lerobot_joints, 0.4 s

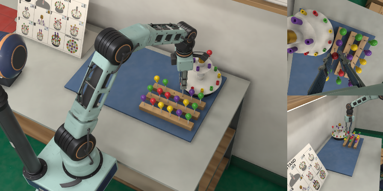R joints 17 32 -1 90 1 58 38, 538 -156 134, 0 0 -100, -82 -57 0, 24. Torso joints 307. Base. Camera -441 -613 1421, 51 35 -78, 50 -87 -6
{"j1.pos": 16.5, "j2.pos": 31.5, "j3.pos": -0.9, "j4.pos": 90.4, "j5.pos": 0.8, "j6.pos": 58.2, "j7.pos": 37.8, "grip.pos": 17, "t1.pos": 306.5, "forward.pos": 0.0, "left.pos": 0.0, "turn_left.pos": 0.0}

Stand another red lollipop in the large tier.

{"j1.pos": 13.1, "j2.pos": 34.9, "j3.pos": -0.8, "j4.pos": 73.8, "j5.pos": 0.6, "j6.pos": 71.6, "j7.pos": 41.6, "grip.pos": 15, "t1.pos": 306.5, "forward.pos": -0.1, "left.pos": 0.0, "turn_left.pos": 0.0}
